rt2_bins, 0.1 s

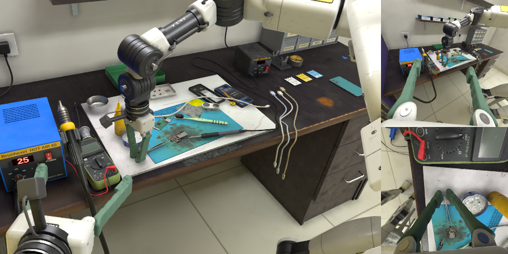R 644 -93 781, 0 0 -100, 85 -53 0, 10. L 577 295 1072, 21 -95 -21, -98 -21 -5, 124. Camera 330 668 1517, 17 -78 -60, -96 -27 8

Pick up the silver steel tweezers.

0 128 128 130 128 128 128 234 128 128 128 128 128 128 0
